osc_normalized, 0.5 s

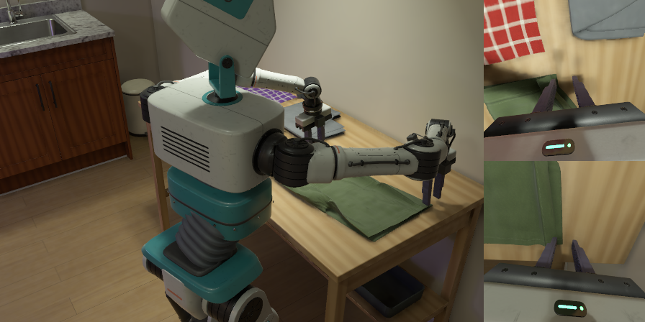R 614 -379 828, 14 -4 -99, 95 -26 14, 39. L 611 67 840, 14 -4 -99, 95 -26 14, 42. Base. Camera -729 -798 1771, 62 58 -53, 67 -74 -2

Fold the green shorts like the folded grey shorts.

[0.030, -0.009, 0.004, -0.009, -0.031, 0.000, 0.40, 0.031, -0.005, 0.002, -0.011, -0.031, -0.001, 0.34, 0.000, 0.000, 0.000]
